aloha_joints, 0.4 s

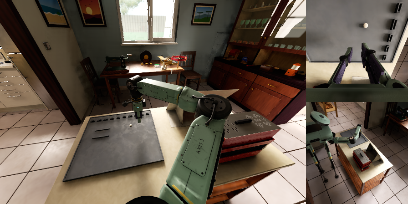R joints 50 106 -88 100 -74 89 -43, 730 16 101, -1 0 -100, 100 6 -1, 25. Torso joints 616. Base. Camera 243 -12 572, 81 -11 -58, -13 -99 0
[0.864, 1.849, -1.541, 1.745, -1.286, 1.558, -0.750, 0.21, 0.616, 0.000, 0.000, 0.000]

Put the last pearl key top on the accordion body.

[0.687, 1.804, -1.617, 1.652, -1.343, 1.508, -0.680, 0.21, 0.616, 0.000, 0.000, 0.000]
